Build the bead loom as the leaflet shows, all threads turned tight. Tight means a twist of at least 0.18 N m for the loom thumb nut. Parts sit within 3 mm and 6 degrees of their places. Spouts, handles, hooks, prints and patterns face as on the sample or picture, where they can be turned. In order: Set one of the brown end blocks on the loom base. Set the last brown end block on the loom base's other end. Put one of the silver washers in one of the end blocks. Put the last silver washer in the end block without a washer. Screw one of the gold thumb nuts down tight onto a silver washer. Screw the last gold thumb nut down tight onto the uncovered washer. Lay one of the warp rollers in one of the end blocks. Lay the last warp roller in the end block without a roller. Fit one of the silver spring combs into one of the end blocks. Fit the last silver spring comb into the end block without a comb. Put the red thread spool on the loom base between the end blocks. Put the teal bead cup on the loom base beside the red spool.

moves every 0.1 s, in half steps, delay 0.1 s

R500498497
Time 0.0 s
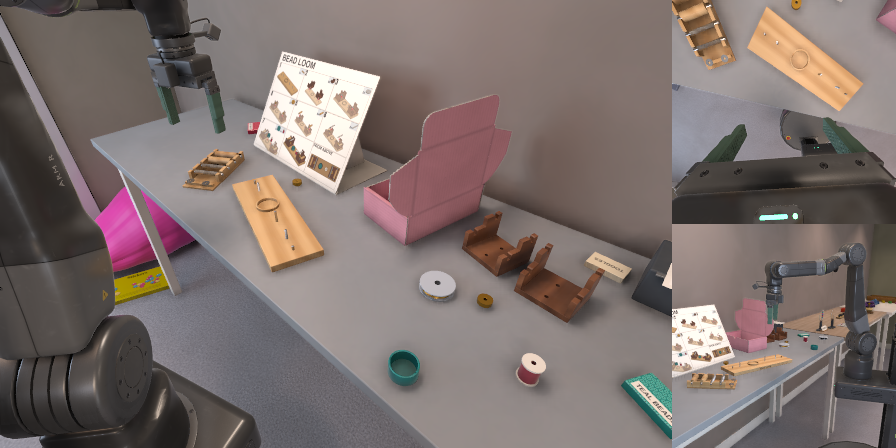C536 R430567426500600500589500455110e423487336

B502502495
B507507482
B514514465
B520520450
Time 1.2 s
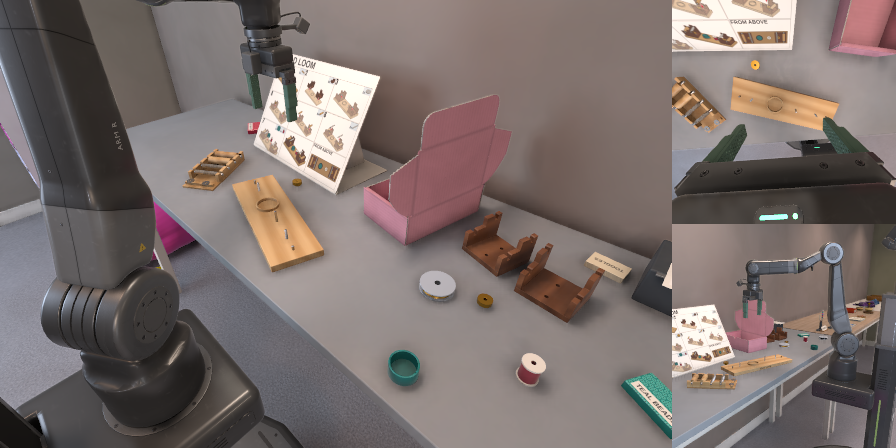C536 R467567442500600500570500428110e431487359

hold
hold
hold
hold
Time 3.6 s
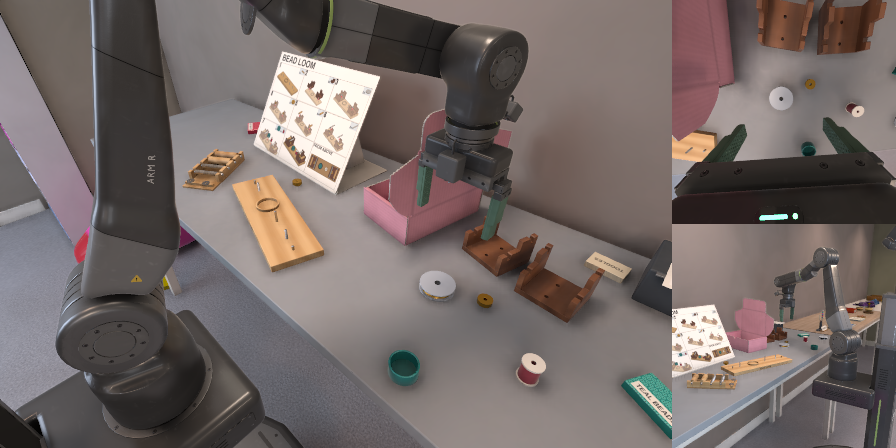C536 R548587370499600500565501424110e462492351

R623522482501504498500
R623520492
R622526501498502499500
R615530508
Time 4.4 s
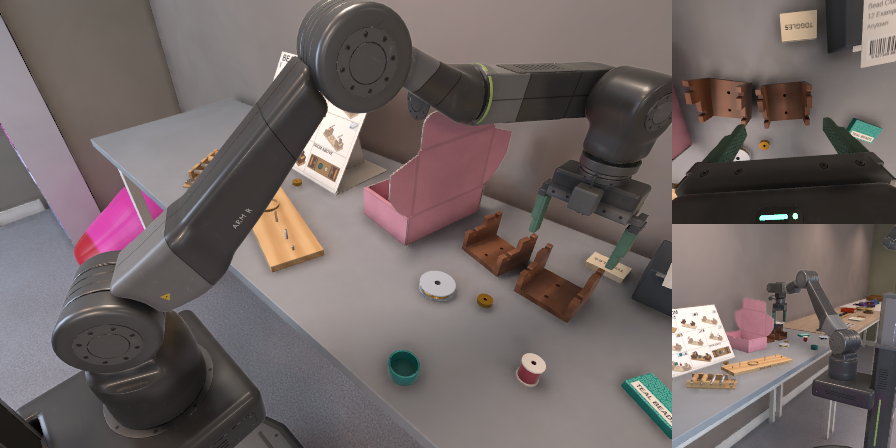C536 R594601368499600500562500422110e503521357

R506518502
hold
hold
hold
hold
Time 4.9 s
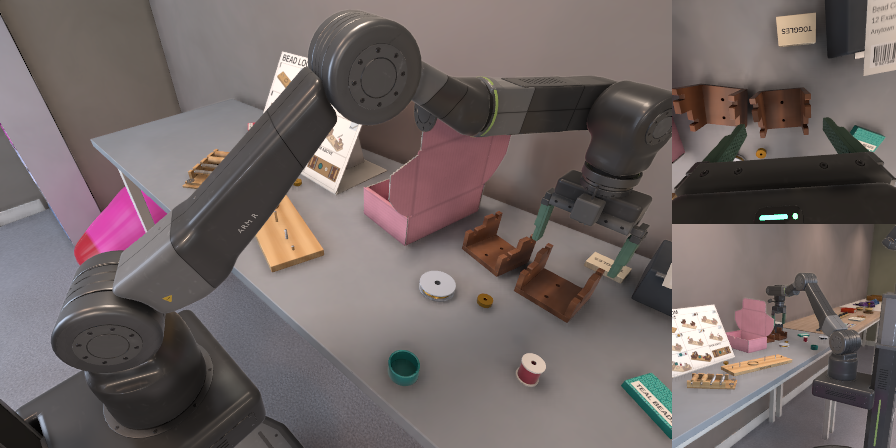C536 R596605368500600500562500422110e506525358

hold
R494496501
hold
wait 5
R494518501
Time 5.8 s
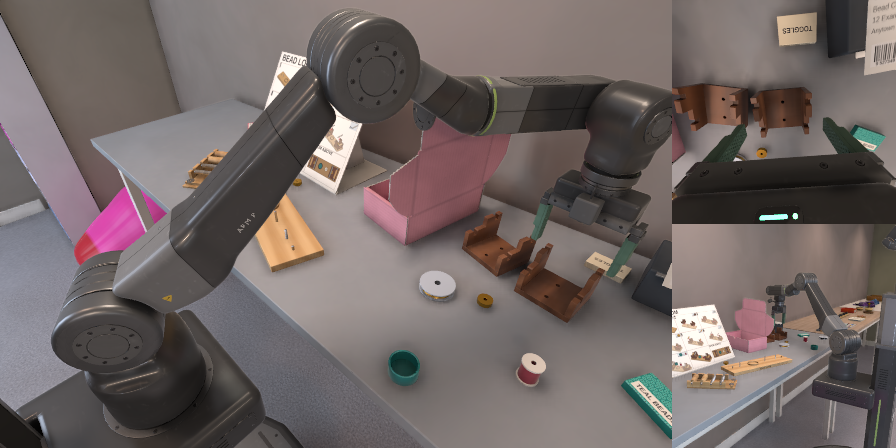C536 R596605368500600500562500422110e506524358

R494540501500502500500
R496560502
R497570500
R497562500
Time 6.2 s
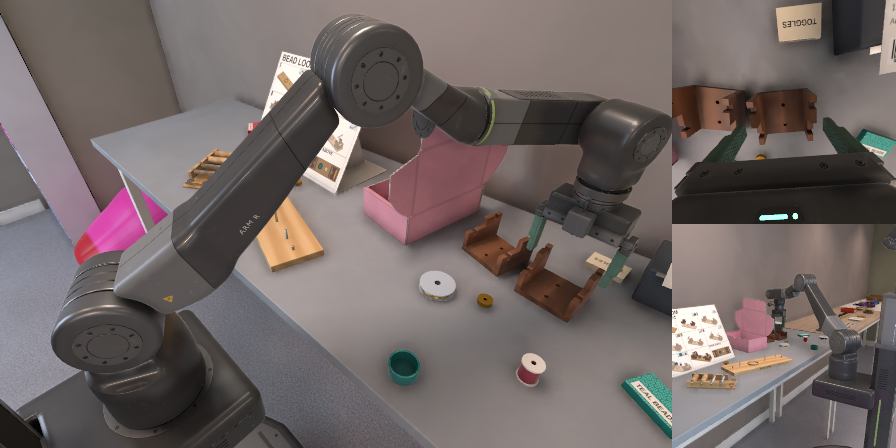C536 R595615369500600500562500421110e508528359

R497542500
R497520500
hold
hold
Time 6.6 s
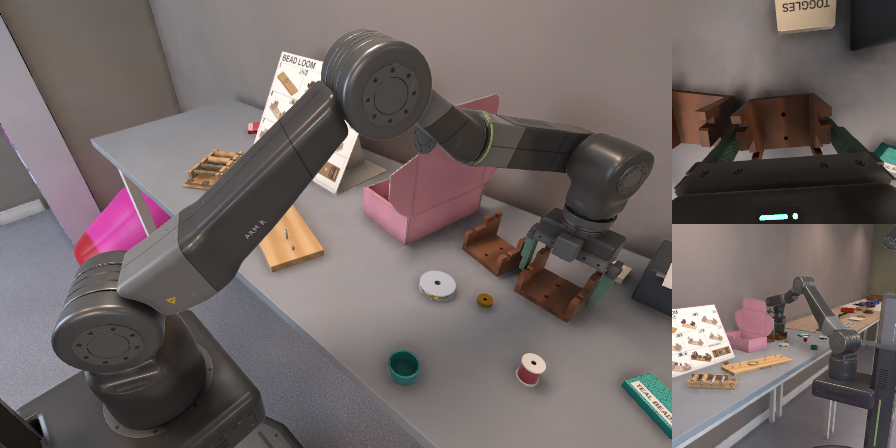C536 R595623369500600500562500421110e510530359

hold
R497498500501500498474
hold
R497498498500500500500
hold
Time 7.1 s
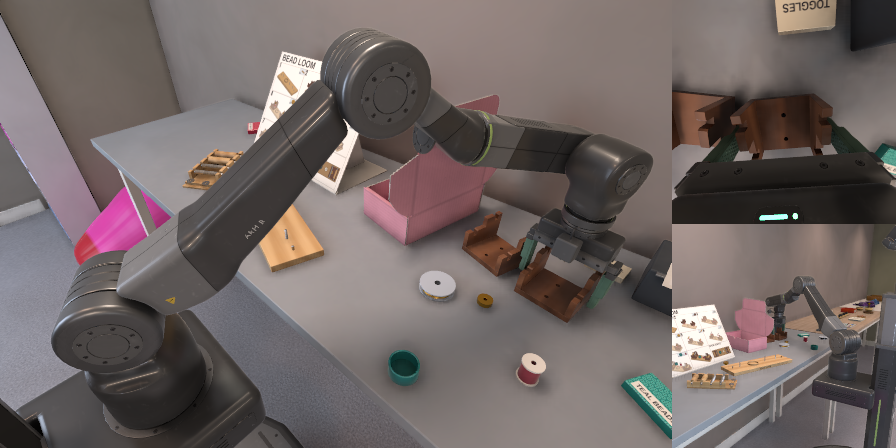C536 R595623369500600500562500421110e510530359

R497498500
hold
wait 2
R497480500
R497458500500498500500
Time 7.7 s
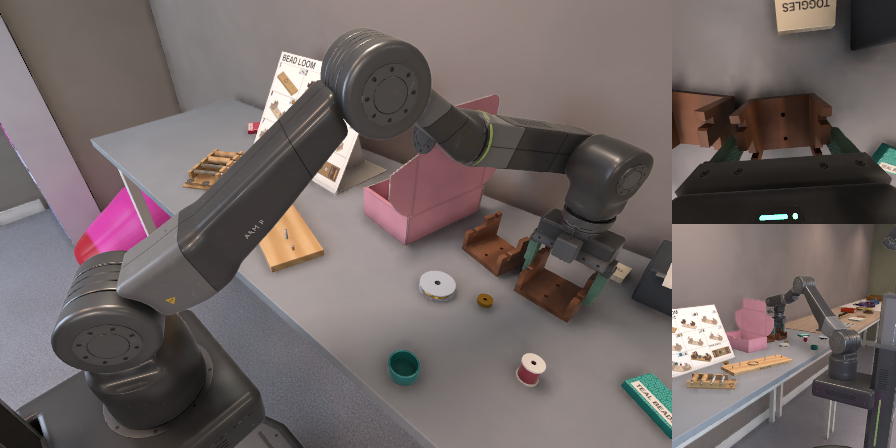C536 R595623369500600500562500421097e510530359

R492434497500494500500
R481422492500490500500
R457424484500484500500
R433432474500478500500
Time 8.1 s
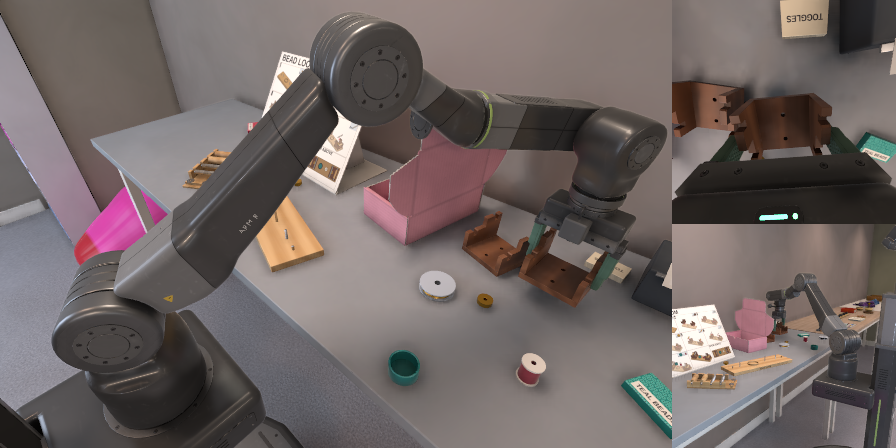C536 R594611368500600500565500424097e506524358

R408452467500474500500
R390476461500472500500
R380492469500468500500
R376496478500466500500
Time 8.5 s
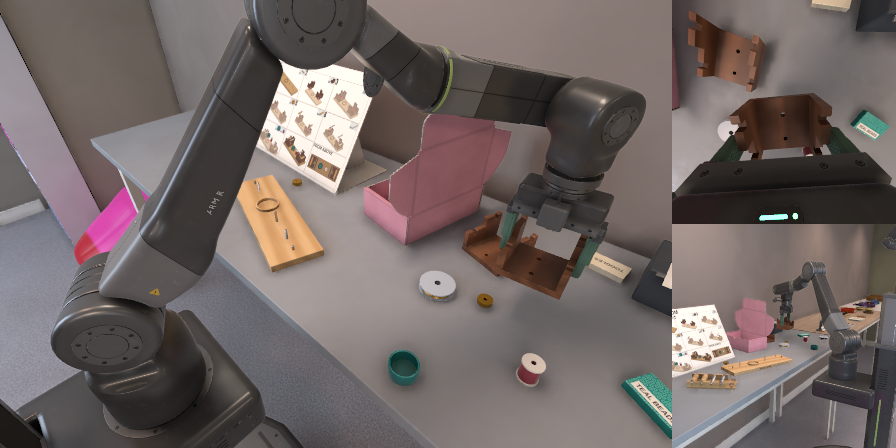C536 R575601361500600501578500438097e489507352

R374498491499464502500
R374498504499464502500
R374498516500464500500
R375498524500462500500
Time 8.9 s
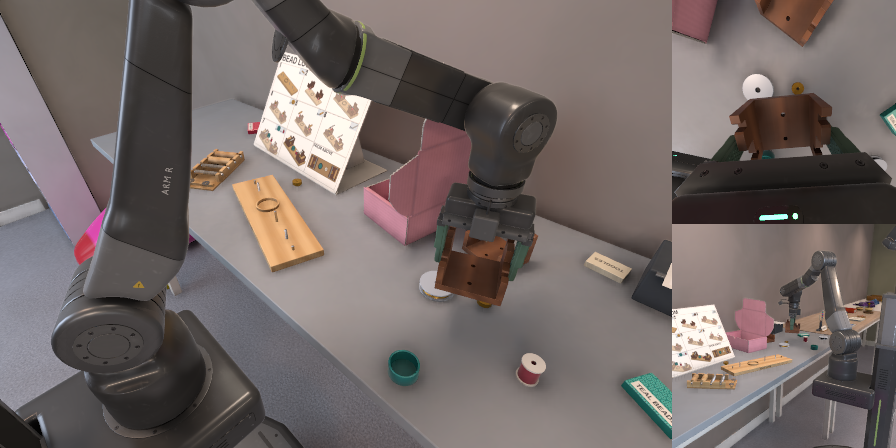C536 R548601359500600500592500461097e469494349

R376498530499462502500
R380498535499462502500
R382498541500462500500
R385498548502464501500
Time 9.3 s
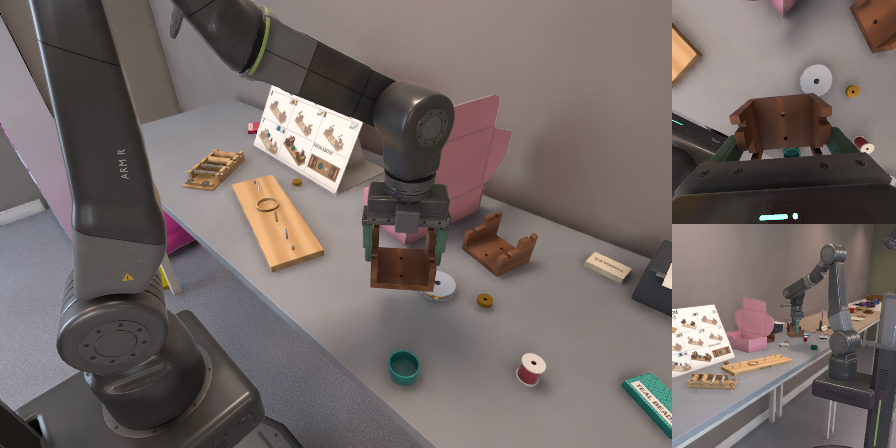C536 R521601365501600500599499490097e449487346

R387498555502464501500
R393498564502466501500
R399498576500468503500
R408500584499470502500
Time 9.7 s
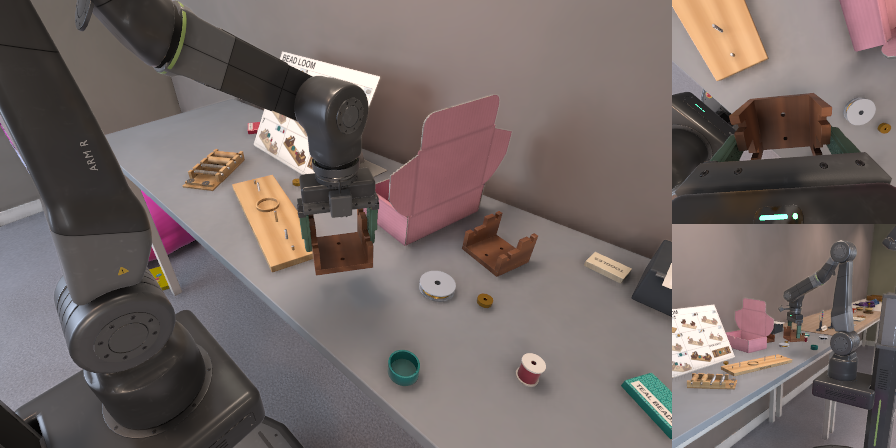C536 R496601377501600500599499517097e433484341

R418502594500472500500
R429506597502476501500
R442518584502484501500
R456528565502490501500
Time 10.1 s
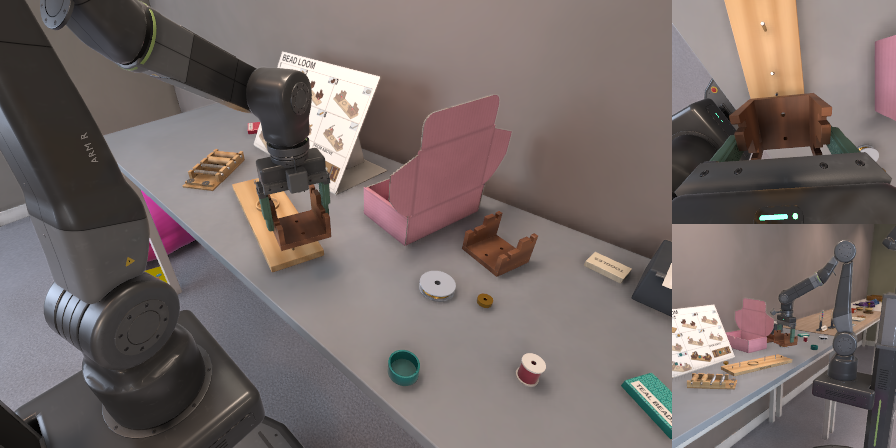C536 R478602396501600500593499538097e430484343

R473534542
R487532522
R497520508
hold
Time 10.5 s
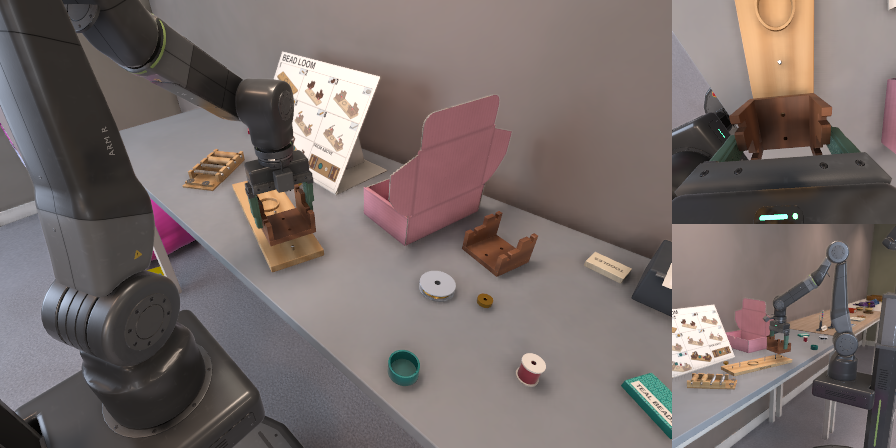C536 R471609405501600500591499542097e432485352

hold
hold
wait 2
R503500500
hold
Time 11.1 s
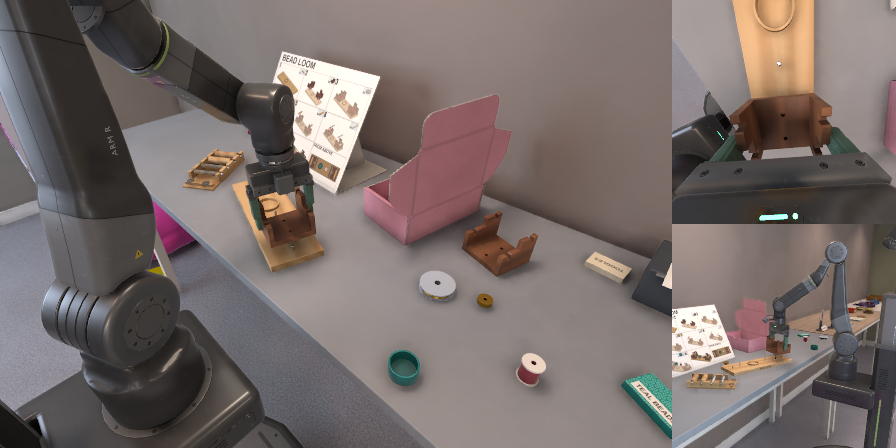C536 R471610406501600500591499542097e433486353

hold
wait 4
R500500497
R500504497
R500508497
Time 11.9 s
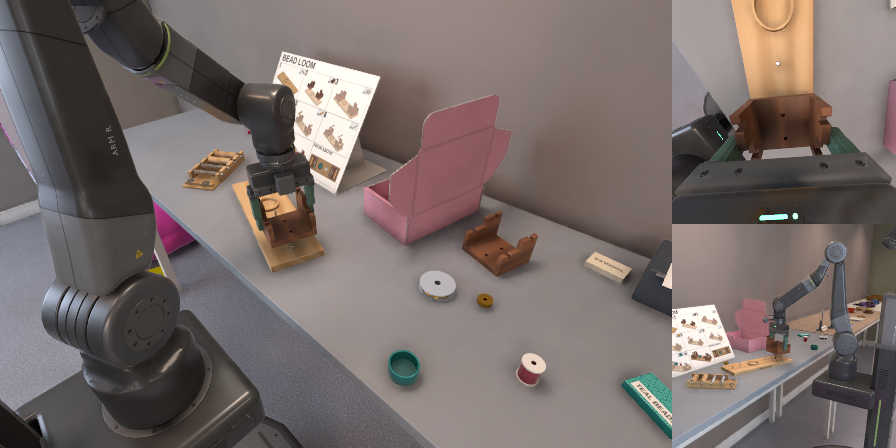C536 R471610406500600500591499542097e433486353

R500510500
R500510500
R500510497
R500508497
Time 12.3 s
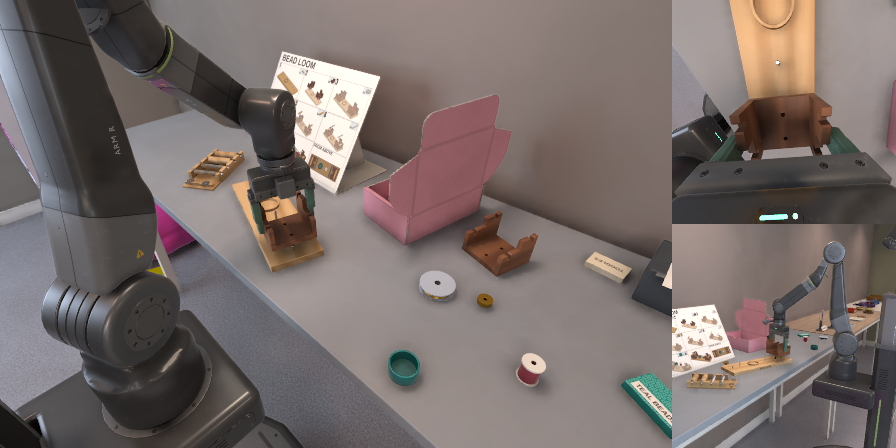C536 R471612406500600500591499542097e433486355

R500508500
R500510500
R498512499
R498512499
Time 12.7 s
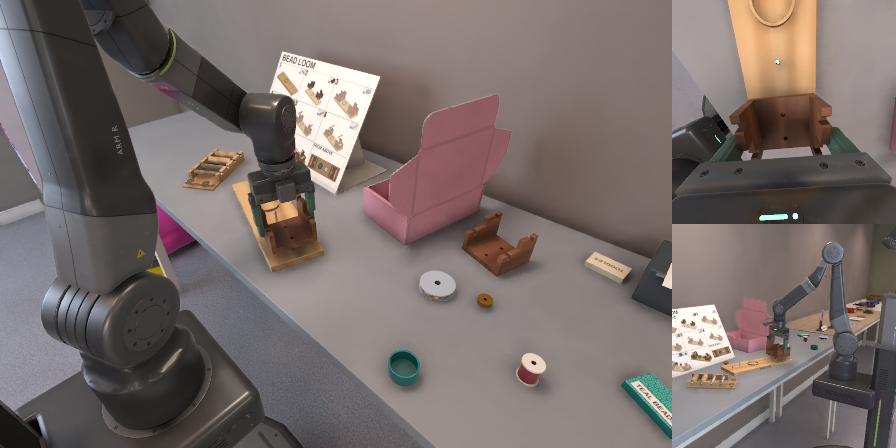C536 R471614406500600500591499542097e434486356

R500514500
R500516500
R500516500
R500514500
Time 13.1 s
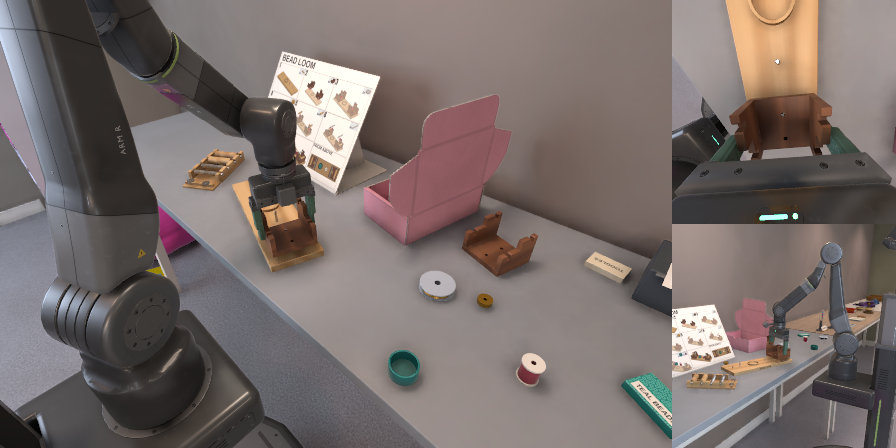C536 R471617406500600501591499542097e435487359

R500514500
R500514500
R500514500
R500514500
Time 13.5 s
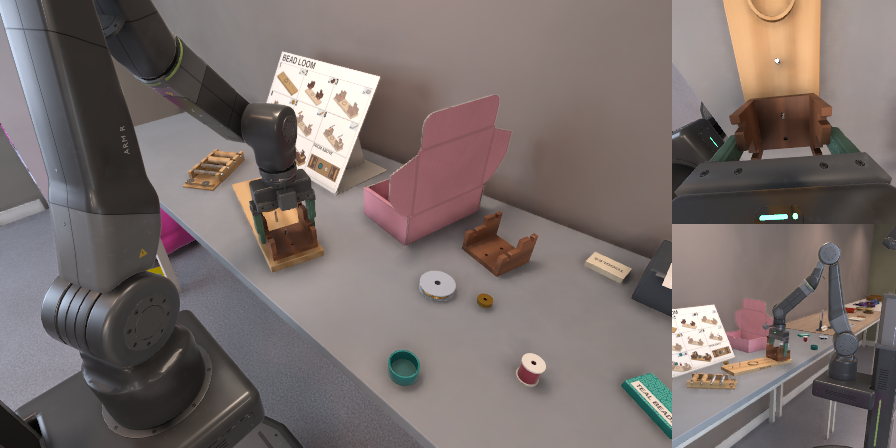C536 R471619405500600501591499542097e436488360

R500516500
R498518499
R500500500500500500500
hold
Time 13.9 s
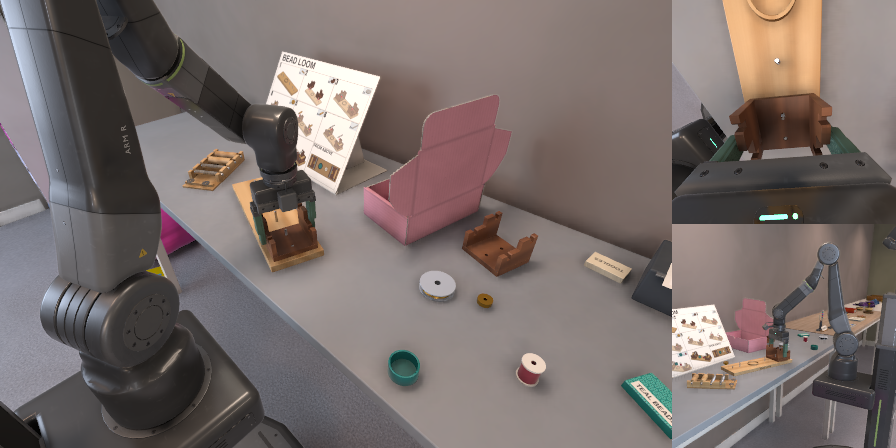C536 R471619406500600500591500542097e436488361

hold
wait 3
R498500499500502500513
hold
hold
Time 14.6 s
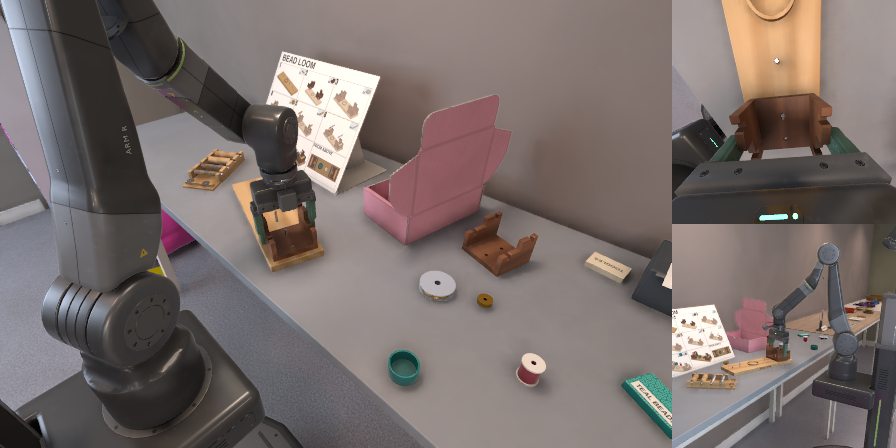C536 R471619406500600500591500541097e436488360

hold
hold
R501500498
hold
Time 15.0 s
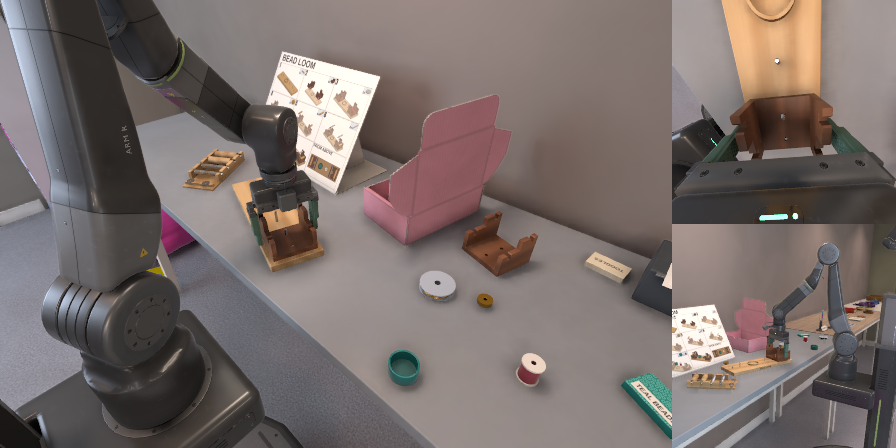C536 R471619406500600500591500541110e436488360

hold
hold
R498480499
R498460499
R500442497
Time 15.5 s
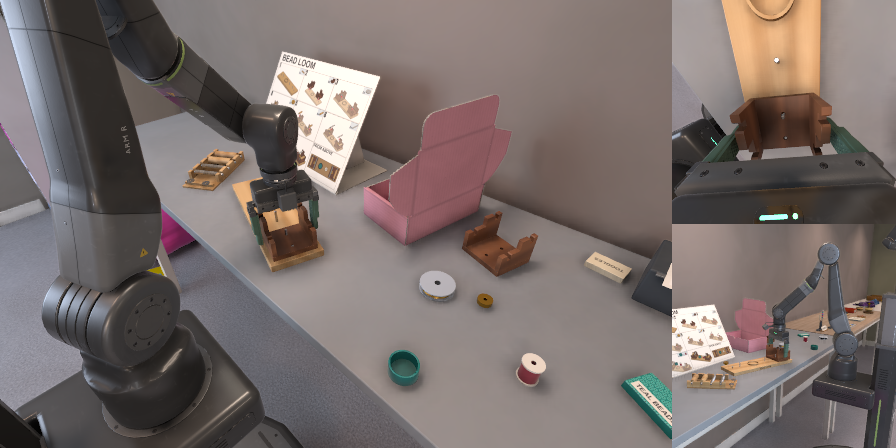C536 R471616406500600500591500541110e434487357

R503432495500502500500
R516434482500510500500
R531446463500518500500
R555464441500526500500
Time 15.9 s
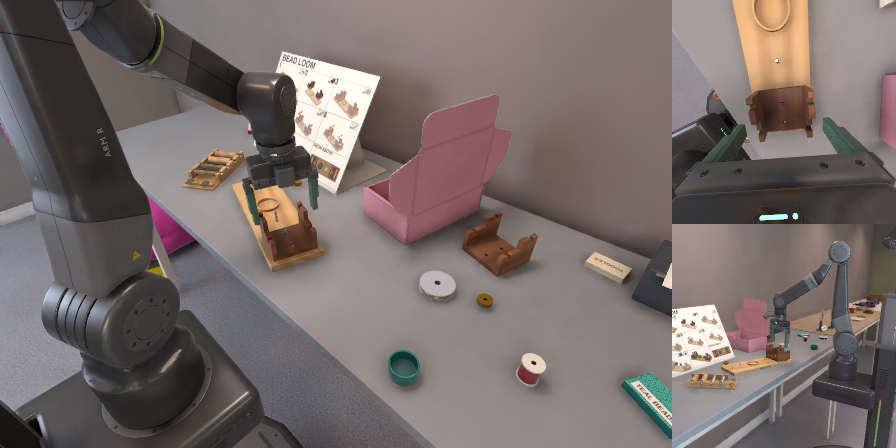C536 R474603403500600500593500537110e430484344

R573480422500534500500
R588490418500542500500
R598498425498546499500
R608502437498548499500
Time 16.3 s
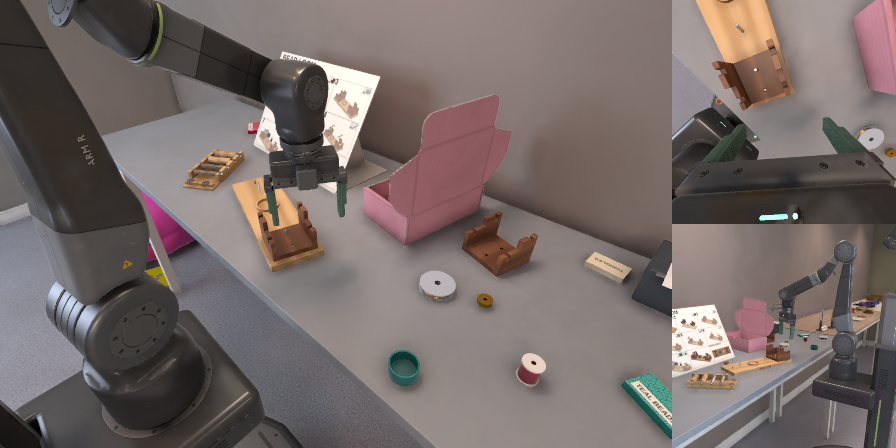C536 R488598389500600501599500514110e431484341

R615500452498550499500
R619500464498552499500
R622500474498552499500
R625502486498552499500
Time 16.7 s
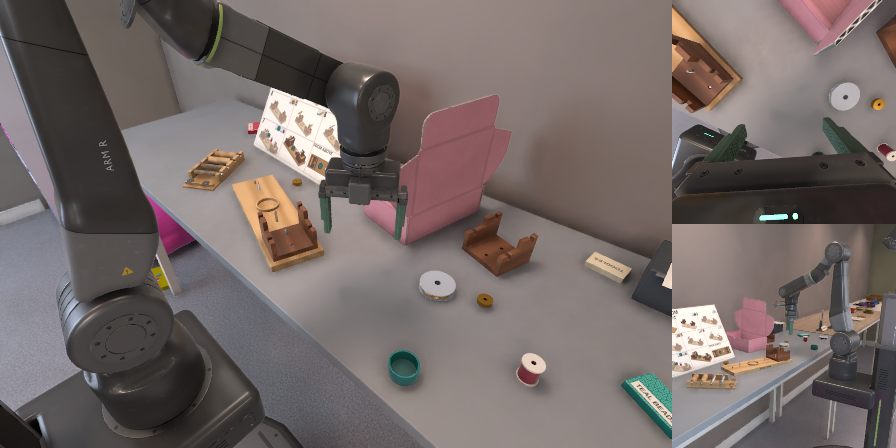C536 R512598377500600501597501476110e443486346

R627502494498552499500
R624500505498552499500
R622500515500550500500
R618500530501546498500
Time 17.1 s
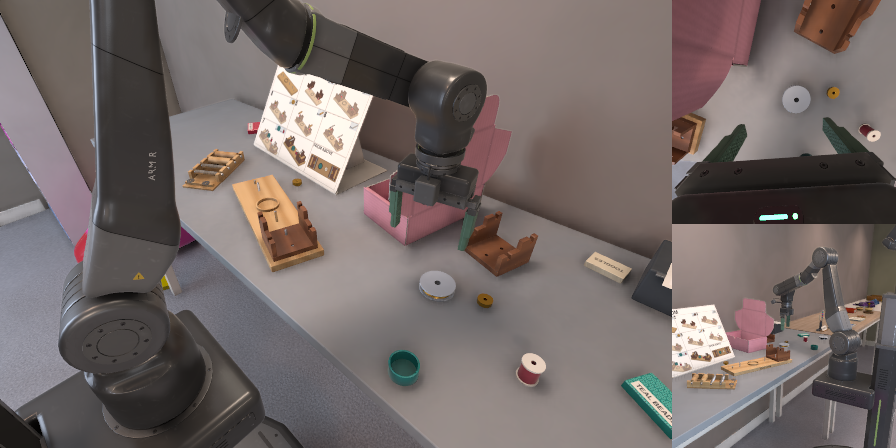C536 R540598376500600500580500440110e463493353

R614500544500544497500
R604500557498540499500
R595506567501534498500
R576518559501524498500
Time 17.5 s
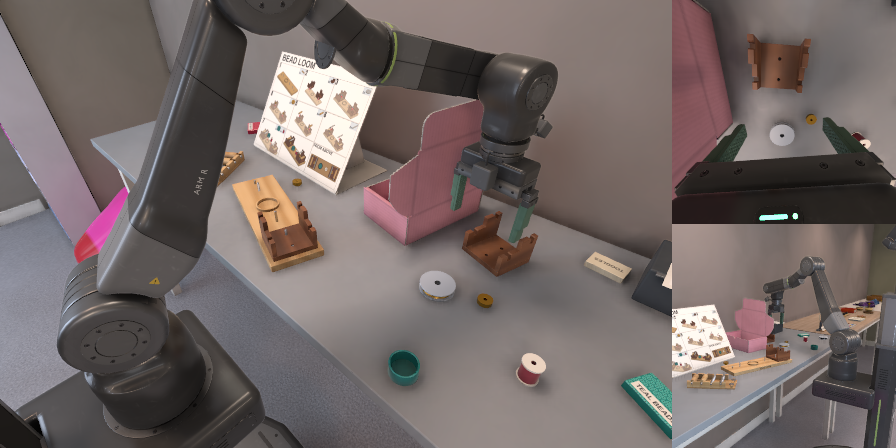C536 R565598385499600500556500417110e483505362

R556528545501514498500
R532534528
R514532515
R504518505
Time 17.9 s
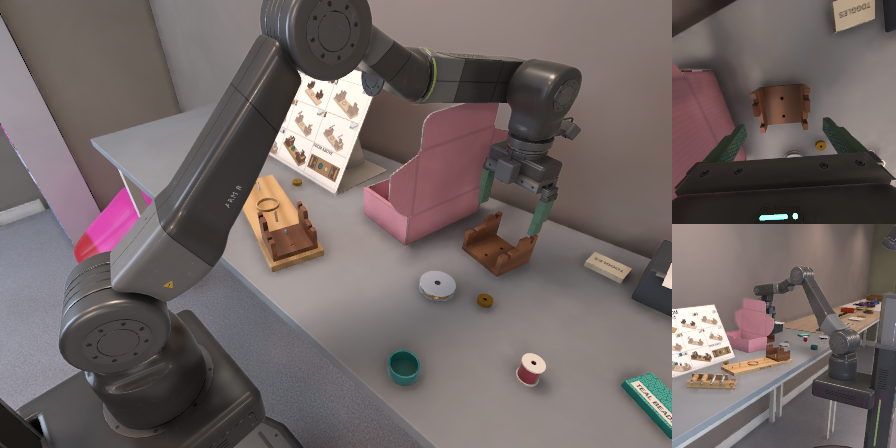C536 R579604395499600500545500411110e494517369

hold
hold
hold
hold
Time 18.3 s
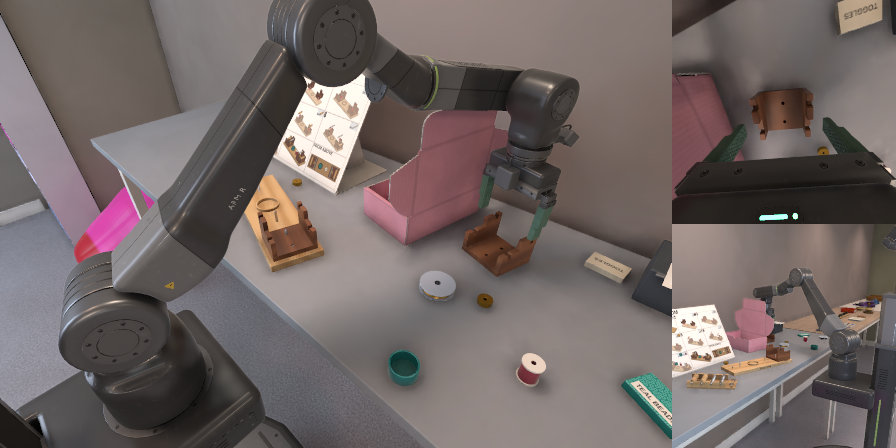C536 R579607396500600500545500411110e495518370

hold
R496498499
R494496501
hold
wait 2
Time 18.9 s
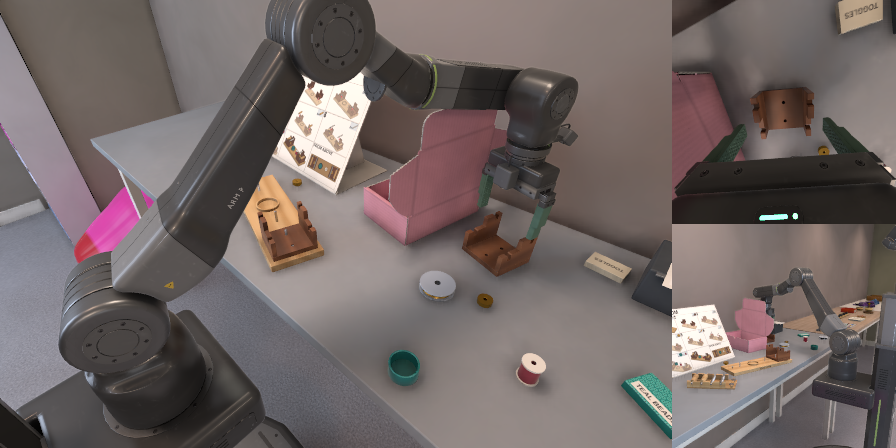C536 R579606396500600500545500411110e495518370

R497516500
R496536502
R496554502
R497562500
R498556499
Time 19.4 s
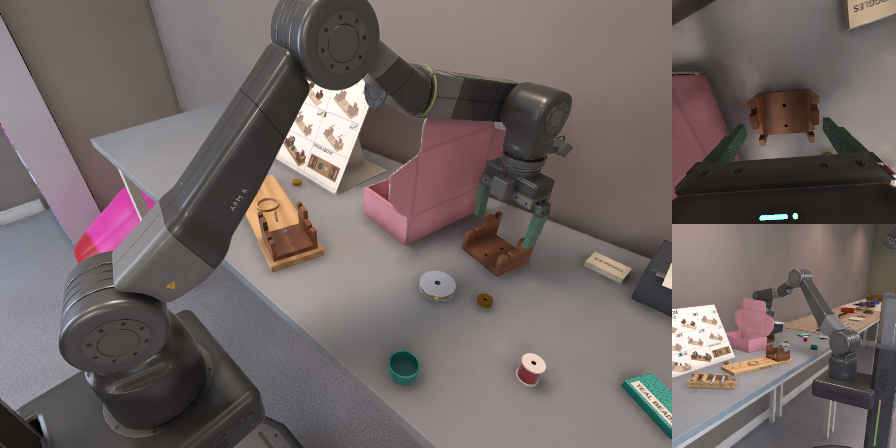C536 R579616396500600500545500411110e497521372

R498538499
R497518498
hold
hold
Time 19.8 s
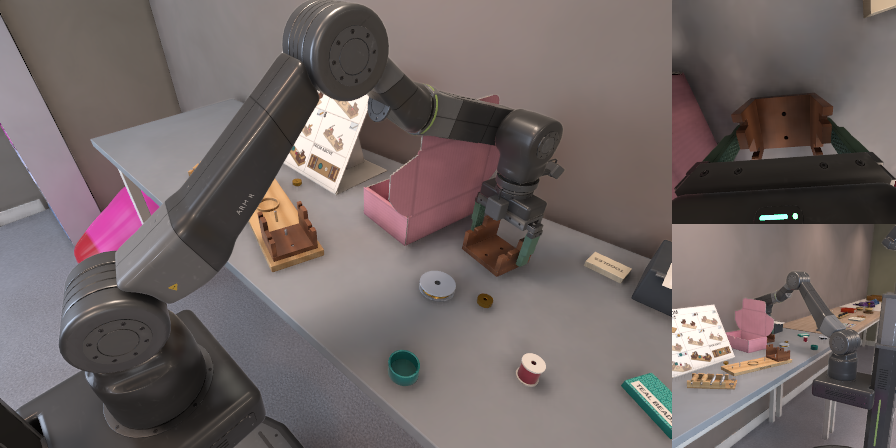C536 R579623396500600500545500411110e499523372

hold
R499498502500500500475
hold
R497498500
hold
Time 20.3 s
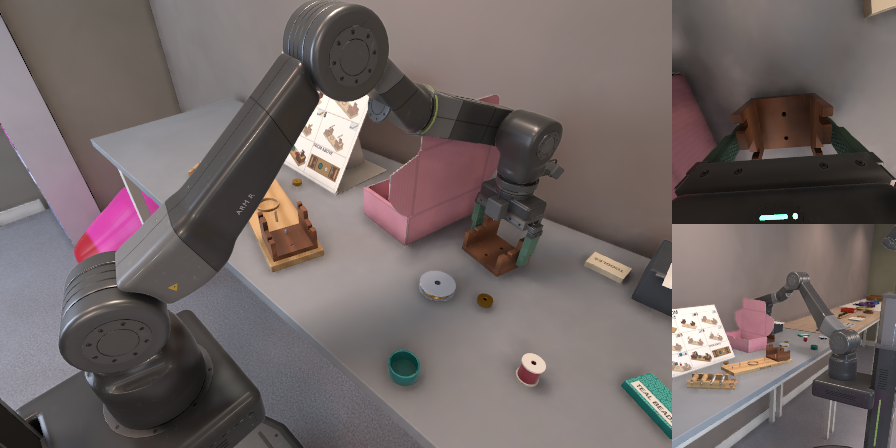C536 R579623396500600500545500411110e499523372

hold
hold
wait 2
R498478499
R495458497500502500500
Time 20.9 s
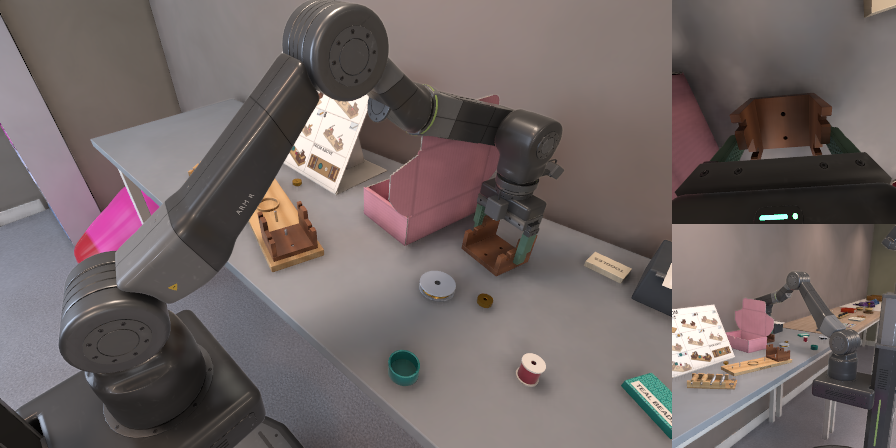C536 R579623396500600500545500411097e499523372

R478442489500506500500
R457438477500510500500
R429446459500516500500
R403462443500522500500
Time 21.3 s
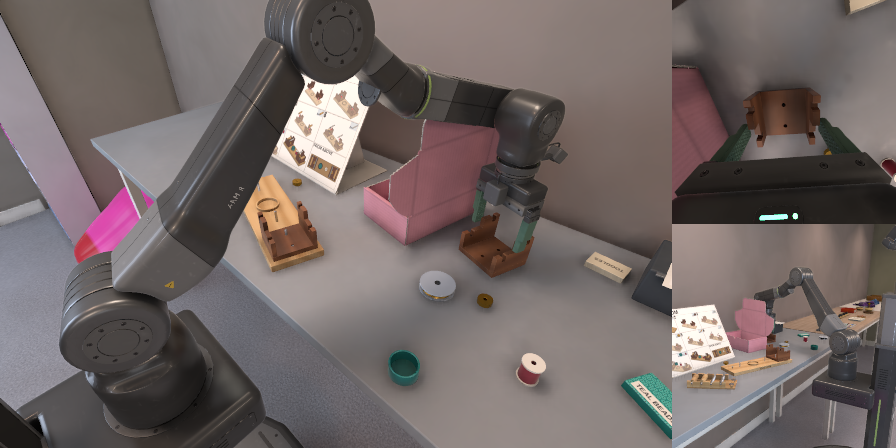C536 R574612394500600501541501409098e493516369

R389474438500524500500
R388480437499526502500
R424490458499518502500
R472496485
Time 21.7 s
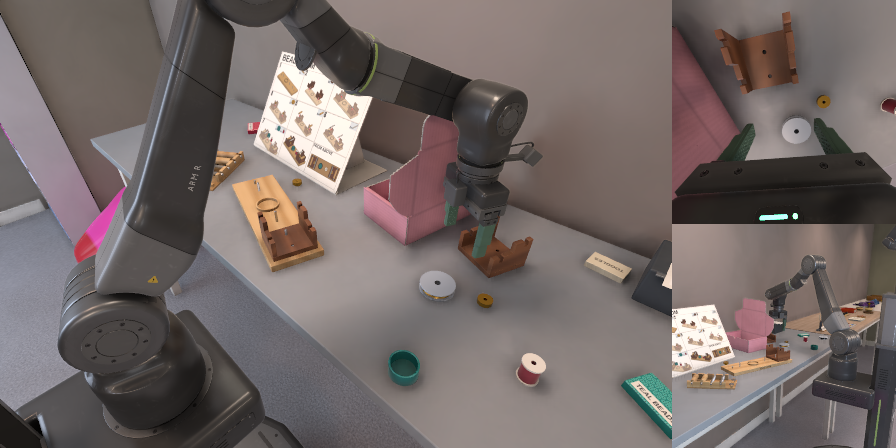C536 R552606381501600501524501403085e475499359

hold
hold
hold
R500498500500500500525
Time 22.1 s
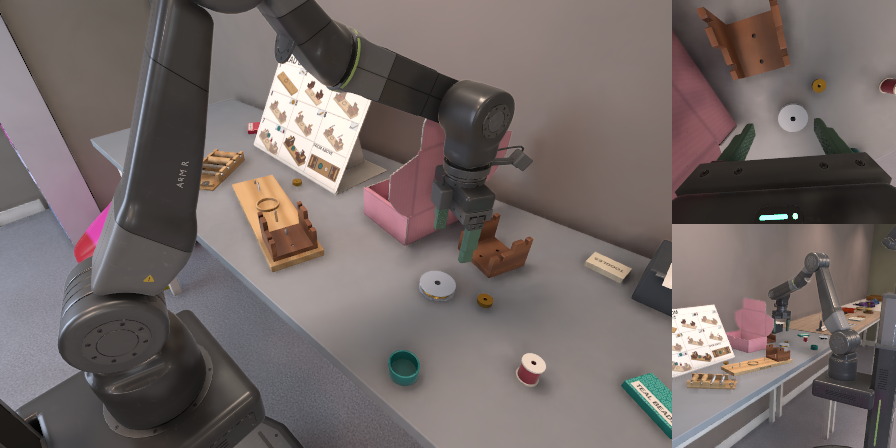C536 R549606379500600501522501402085e473498358

R511494508500498500500
R526490516500496500500
R541486525500494500500
R556484532500492500500
